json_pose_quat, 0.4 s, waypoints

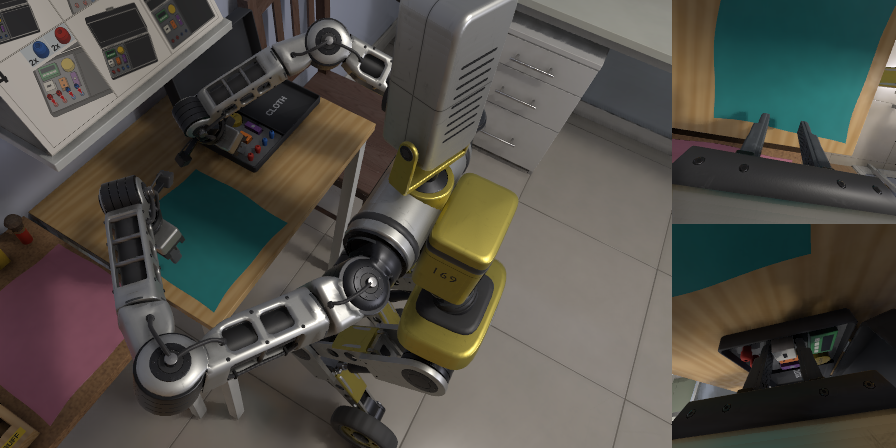R 481 -46 28, -1 -52 -85, 100 -2 0, 32. L 413 267 64, -1 -17 -99, -100 5 0, 40. Base. Camera -42 586 939, 20 -52 -83, -87 -49 9
{"right": {"position": [0.481, -0.046, 0.028], "rotation": [0.192, 0.688, 0.673, -0.193], "gripper": 0.032}, "left": {"position": [0.413, 0.267, 0.064], "rotation": [0.062, 0.686, -0.723, 0.060], "gripper": 0.040}, "base": [0.000, 0.000, 0.000]}

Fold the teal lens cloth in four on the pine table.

{"right": {"position": [0.482, -0.028, 0.053], "rotation": [0.190, 0.686, 0.675, -0.195]}}
